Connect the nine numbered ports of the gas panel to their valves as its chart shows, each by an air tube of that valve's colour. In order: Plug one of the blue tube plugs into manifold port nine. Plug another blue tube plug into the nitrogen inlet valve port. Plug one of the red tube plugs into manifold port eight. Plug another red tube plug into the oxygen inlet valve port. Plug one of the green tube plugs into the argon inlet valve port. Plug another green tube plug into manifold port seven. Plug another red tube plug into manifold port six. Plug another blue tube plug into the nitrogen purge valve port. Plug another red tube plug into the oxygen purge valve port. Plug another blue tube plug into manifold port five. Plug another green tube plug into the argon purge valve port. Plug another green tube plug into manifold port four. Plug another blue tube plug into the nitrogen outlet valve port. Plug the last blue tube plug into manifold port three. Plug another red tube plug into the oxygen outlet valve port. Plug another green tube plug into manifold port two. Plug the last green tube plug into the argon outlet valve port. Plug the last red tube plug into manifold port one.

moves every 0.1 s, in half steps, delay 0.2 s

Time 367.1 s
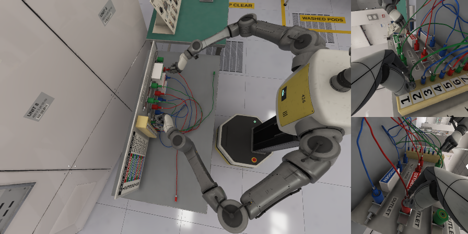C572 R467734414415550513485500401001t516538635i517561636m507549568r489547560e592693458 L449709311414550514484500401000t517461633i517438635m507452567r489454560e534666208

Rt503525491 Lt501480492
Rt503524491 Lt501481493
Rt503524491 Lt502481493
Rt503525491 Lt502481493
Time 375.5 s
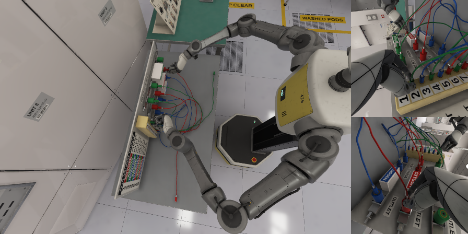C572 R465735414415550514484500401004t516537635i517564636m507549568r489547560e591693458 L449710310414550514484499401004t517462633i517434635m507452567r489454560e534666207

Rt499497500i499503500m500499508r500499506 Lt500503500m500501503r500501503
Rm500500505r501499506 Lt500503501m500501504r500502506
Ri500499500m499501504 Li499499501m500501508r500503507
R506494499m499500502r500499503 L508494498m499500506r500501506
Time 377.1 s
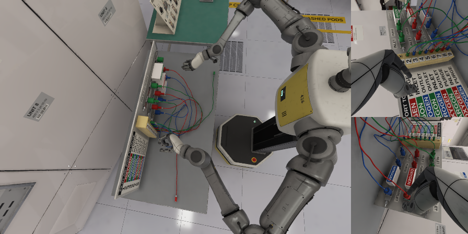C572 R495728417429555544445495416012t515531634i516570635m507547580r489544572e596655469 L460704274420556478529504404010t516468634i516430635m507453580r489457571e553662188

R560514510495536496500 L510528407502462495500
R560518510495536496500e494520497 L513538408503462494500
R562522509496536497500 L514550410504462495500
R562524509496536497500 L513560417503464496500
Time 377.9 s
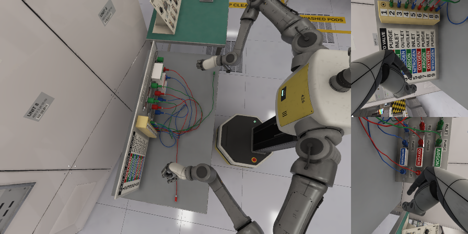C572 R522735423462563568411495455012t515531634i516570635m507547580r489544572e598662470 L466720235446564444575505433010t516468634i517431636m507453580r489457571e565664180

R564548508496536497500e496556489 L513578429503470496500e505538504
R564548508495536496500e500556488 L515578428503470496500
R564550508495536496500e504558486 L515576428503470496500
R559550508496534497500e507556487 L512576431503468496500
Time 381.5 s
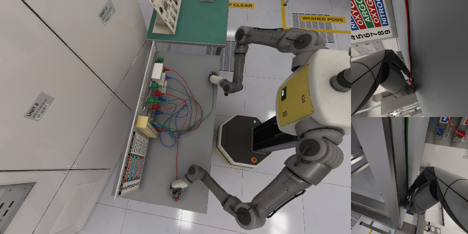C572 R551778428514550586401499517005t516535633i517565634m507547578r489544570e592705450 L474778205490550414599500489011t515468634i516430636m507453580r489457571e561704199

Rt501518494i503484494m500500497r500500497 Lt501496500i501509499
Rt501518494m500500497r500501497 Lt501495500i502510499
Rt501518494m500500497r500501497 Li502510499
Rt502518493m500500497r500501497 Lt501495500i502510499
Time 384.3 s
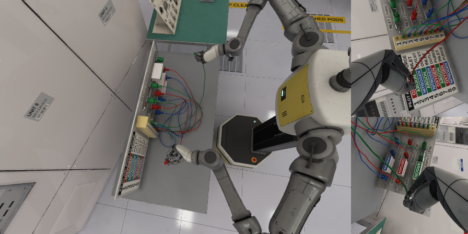C572 R512706418438550561430500429000t517539633i517562634m507548568r489546560e605647472 L469700261425550456550499414001t517462634i518439636m507451568r489453560e558659183

R440496490498464501500t502518494 L494496595500540500500
R440502490497464499500t502518493 L494500595502538499500
R439506489497464499500t502518493 L495504597502540499500
R434506489498464501500t502518493 L490506597502540499500
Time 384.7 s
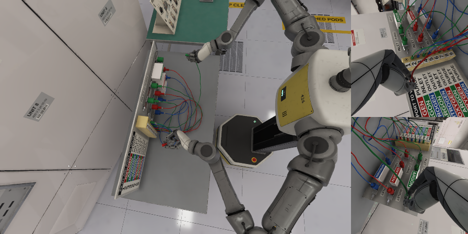C572 R499704415425549544450500413000t517538633i517562634m507548568r489546560e606644472 L468697281416550479524499403001t517462634i518439636m507451568r489453560e552659188

R429508492500464500500t502518493 L485508596501540502500e454506544
R424512499500468500500t502518493 L470512581501534502500
R423516506497476499500t502518494 L450516558502526499500
R435516507497486499500t501518494 L443516534502518499500
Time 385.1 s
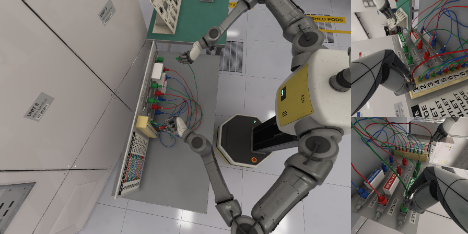C572 R484705412416550523474501403000t517539633i517562634m507548568r489546560e601650471 L465698303413550503496500400001t517462634i518439636m507451567r489453560e543661196

R452510504500492500500t501518493 L451512516500510500500
R473502501t502518493 L471508502500504500500
Rt501518493 L490502499t504478492i504524490
Rt501518493 Lt503485495i503518493
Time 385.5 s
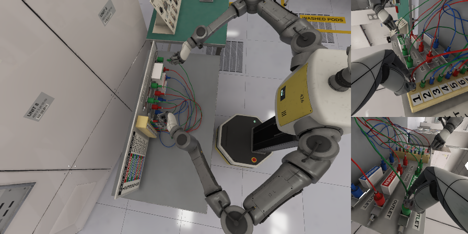C572 R471709413415550514484500401000t517538633i517562634m507548568r489546560e593661468 L454701310415550513485500401001t517462634i518439636m507451568r489453560e536660204

Rt501518493 Lt503489497i502513496
Rt501518494 Lt503489497
Rt501518494 Lt503488497
Rt501518493 Lt503488496
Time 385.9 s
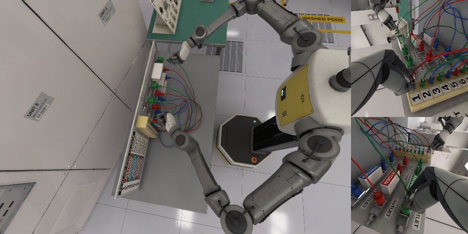C572 R471708413415550514484500401000t517538633i517562634m507548568r489546560e592662467 L453701310415550513485500401002t516463634i518439637m507451567r489453560e536661205

Rt501518493 L503500496
Rt501518493
R501498497t501518493
R501498497t501518494 Lt503488496
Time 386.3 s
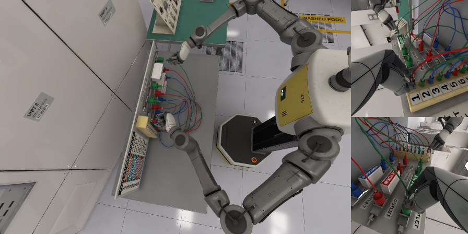C572 R470708413415550514484500401000t517538633i517562634m507548568r489546560e592662467 L453702310415550513485500401002t516463634i518439637m507451567r489453560e536661205

Rt501518494 Lt504488497
Rt501518493 Lt504488497
Rt501518493 L503498501500502500500t504488497
R500496500t501518493 L502496503t504488496
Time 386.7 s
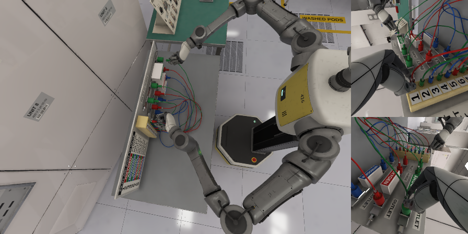C572 R470709413415550514484500401001t517538633i517562634m507548568r489546560e592662467 L453702310415550513485500401002t516463634i518439637m507451567r489453560e536661205

R496498500t501518493 L497496504t504488496
R491498500t501518494 L493496504t504488496
R488498500t501518494 L489498501t504488496
R489498501t501518494 L491498500t504488497
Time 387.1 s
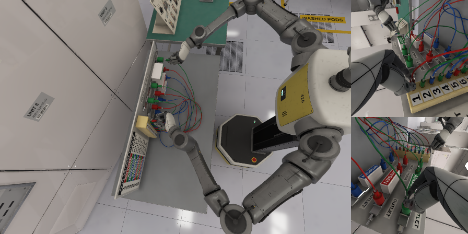C572 R470708413415550514484500401000t517538633i517562634m507548568r489546560e591662467 L453701310415550514484500401002t516463634i518439637m507451567r489453560e535660205

R491498500t501518493 L493498499t504488497
R496496500t501518493 L495498498t504488497
R494496501t501518493 L493498499t504488496
R490500503t501518493 L490500499t505486496i502514495
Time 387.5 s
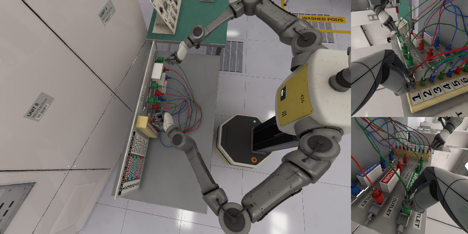C572 R467708413415550514484500401000t517539633i517562634m507548568r489546560e590662466 L450701311415550514484500401002t516463634i518439637m507451567r489453560e534660206

R490500506t501518494 L490500499t505484495i502517494
R491500505t501518494 Lt505482494i503519492
Rt501518494i504480492 L493500499t505480493i503521491
Rt501518493 Lt506477492i504523490
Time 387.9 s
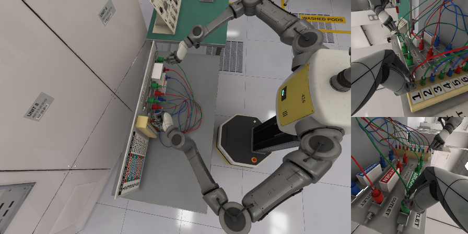C572 R467708414415550514484500401000t517539633i517562634m507548568r489546560e589663466 L449701311415550514484500401001t516462634i517439637m507451567r489453560e534660207

Rt501518493 Lt506476491i505524490
Rt501518493 Lt506477491
Rt501518493 Lt506477491
Rt502518493 Lt506477491
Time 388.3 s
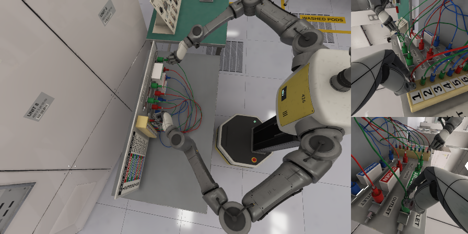C572 R466708414415550514484500401000t517538633i522561635m507548568r489546560e589663465 L449701311415550514484500401001t516462634i517439636m507451567r489453560e534660207

Rt503521492i500479490 Lt506474490i505528488
Rt504529488i501472485 Lt507467485i507535483
R492498502t504530487 L492502498t507466484i508536481
R490498503t505530486 L489502497
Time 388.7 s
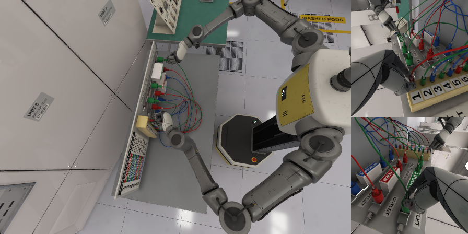C572 R466708414415550514484500401000t517538633i517561634m507548568r489546560e589663465 L449701311415550514484500401000t517461634i517439637m507451567r489453560e534660207

R489500504t504530486 L486502499
R486504503t504530486 L483504498
R484508504t504530487 L480508497
R482508505t504530487 L480508497
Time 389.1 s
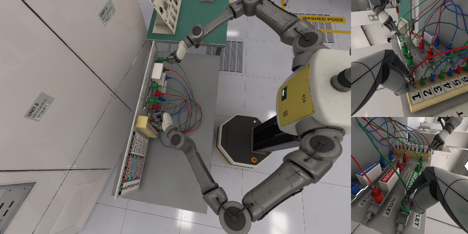C572 R466708414415550514484500401000t517538633i518561634m507548568r489546560e588663465 L449701311415550515483500401000t517461634i517439636m507451567r489453560e533660208

R482504505t504530487 L480506497
R482496505t503530486 L480500497t504467484i508537480
R482490505t503530486 L480494497t504467484
Rt503530486 L482494496t504467484
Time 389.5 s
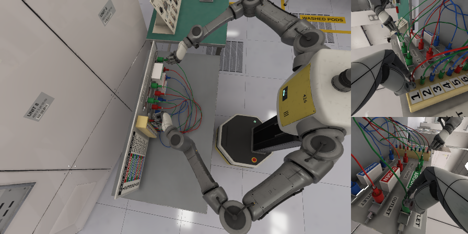C572 R466709414415550514484500401000t517538633i518561634m507548568r489546560e588664465 L448702311415550515483500401000t517461634i517439636m507451567r489453560e533660208

Rt503530486 L486498496t504466484
R485504506t503530486 L486504496t504467484
R484510504t503530486 L486510496t504467484
R484510504t503530486 L486510496t504467484
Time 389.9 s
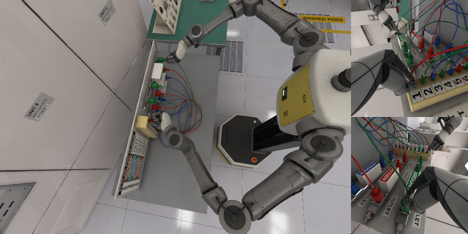C572 R466708414415551513484500401000t517539633i518561634m507548568r489546560e588663465 L448701311415551515483500401000t517461634i517439636m507451567r489453560e533659209

Rt503530486 Lt504466484
R484498504t503530486 L486502496t504466484
R484492504t503530486 L486496496t504466484
R484490504t503530486 L486494496t504466484
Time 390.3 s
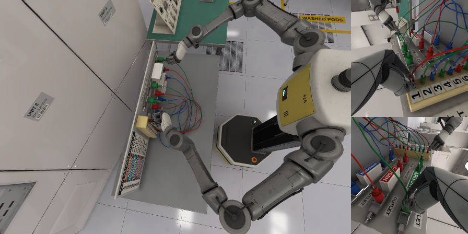C572 R466709414415550513484500401000t517539633i518561634m507548568r489546560e587664465 L448702311415550515483500401000t517461634i517439636m507451567r489453560e533660209

Rt503530486 Lt504466484
R485500506t503530486 L486500496t504466484
R485502506t503530486 L486502496t504466484
Rt503530486 Lt504466484
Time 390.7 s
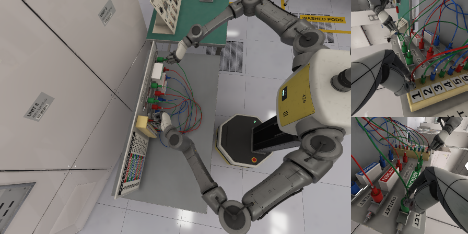C572 R465708414415551513484500401000t517539633i518561634m507548568r489546560e587663465 L448701311415551515483500401000t517461634i517439636m507451567r489453560e533659209

Rt503530486 Lt504466484
Rt503530486 Lt504466484
Rt503530486 Lt504466484
R484502504t503530486 Lt504466484
R484508504t503530486 Lt504466484
R484514504t503530486 Lt504466484
Rt503530486 Lt504466484
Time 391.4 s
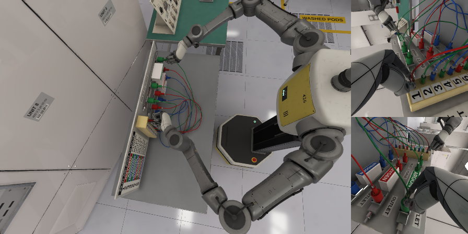C572 R465708414415550513484500401000t517539633i518561634m507548568r489546560e587663465 L448701311415550515483500401000t517461634i517439636m507451567r489453560e533659209

R482506505t503530486 Lt504466484
R482498505t503530486 Lt504466484
R482492505t503530486 Lt504466484
Rt503530486 Lt504466484
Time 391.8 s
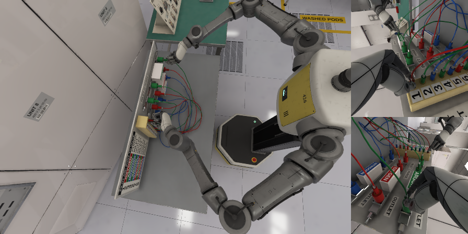C572 R465709414415550513484500401000t517539633i518561634m507548568r489546560e587664465 L448701311415550515483500401000t517461634i517439636m507451567r489453560e533659209

R489498504t503530486 Lt504466484
R489504504t503530487 Lt504466484
R489510504t503529487 Lt504466484
R489510504t503530486 Lt504466484
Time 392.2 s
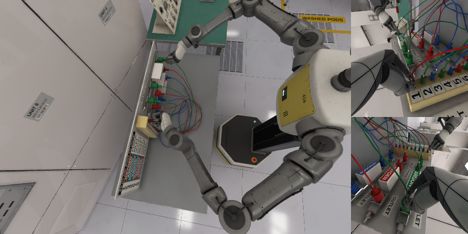C572 R465708414415550513484500401000t517539633i518561634m507548568r489546560e587663465 L448702311415551515483500401000t517461634i517439636m507451567r489453560e533659209

Rt503530486 Lt504466484
R490502506t503530487 Lt504466484
R490496506t503529487 Lt504466484
Rt503529487 Lt504466484
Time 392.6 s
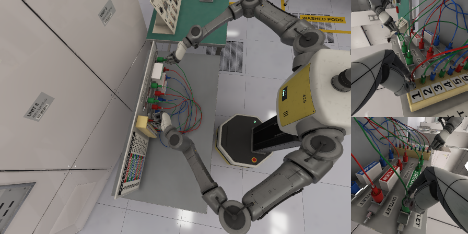C572 R465709414414550514484500401000t517539633i518561634m507548568r489546560e587664464 L448701311415550515483500401000t517461634i517439636m507451567r489453560e533659209

R489496504t503529487 Lt504466484
R489500504t503529487 Lt504466484
R489502504t503529487 Lt504466484
Rt503529487 Lt504466484
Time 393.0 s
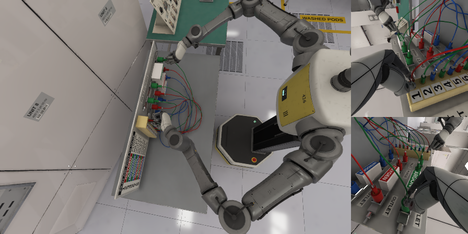C572 R465708414415550514484500401000t517539633i518561634m507548568r489546560e587663465 L448702311415551515483500401000t517461634i517439636m507451567r489453560e533659208

R490502506t503529487 Lt504466484
Rt503529487 Lt504466484
Rt503529487 Lt504466484
Rt503529487 Lt504466484
R487502505t503529487 Lt504466484
Rt503529487 Lt504466484
Rt503529487 Lt504466484
Rt503529487 Lt504466484
R493502504t503529487 L494500497t504466484
R499502503t503529487 L501500497t504466484
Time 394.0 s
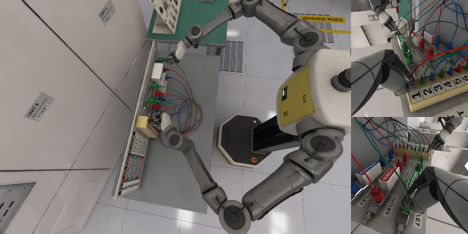C572 R465708414415550514484500401000t517539633i518561634m507548568r489546560e587664464 L448701311415551515483500401000t517461634i517439636m507451567r489453560e533659209

R503502501t503529487 L503500498t505466484
R506502499t503529487 L508500498t505466484
Rt503530487 Lt505466484
R504500500t503530486 Lt505466484
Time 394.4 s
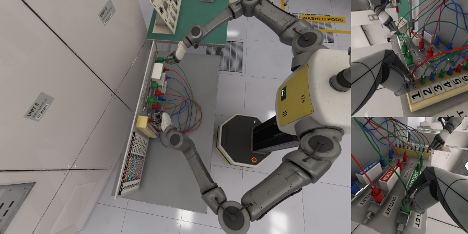C572 R465708414415550514484500401000t517539633i518561634m507548568r489546560e588663465 L448702311415550514483500401000t517462634i517440636m507451567r489453560e533659208

R504500500t503530486 L507498496t505466484
Rt503530486 Lt505466484
R503496498t503530486 L503498498t505466484
Rt503530486 Lt505466484
Rt503530486 Lt505466484
